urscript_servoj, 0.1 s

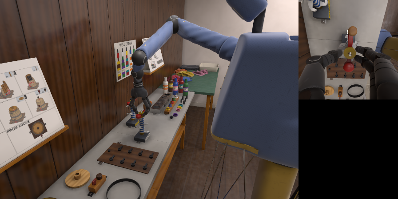R joints 111 15 -117 112 -66 13 -6, 653 14 200, -2 -5 -100, -98 -18 3, 36, tips 0 -28 177, 15 30 178, -15 30 178. Torso joints 749. Base. Camera 10 971 736, 48 -80 -36, -86 -51 -1
servoj([1.9438, 0.2687, -2.0390, 1.9586, -1.1558, 0.2182, -0.1096])
rq_move(195)
set_thumb([0.000, -0.028, 0.177])
set_index([0.015, 0.030, 0.178])
set_middle([-0.015, 0.030, 0.178])
set_torso([0.749])
set_base([0.000, 0.000, 0.0000])

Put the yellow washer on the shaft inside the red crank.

servoj([1.9500, 0.2747, -2.0368, 1.9623, -1.1589, 0.2233, -0.1120])
rq_move(199)
set_thumb([0.000, -0.027, 0.177])
set_index([0.015, 0.028, 0.178])
set_middle([-0.015, 0.028, 0.178])
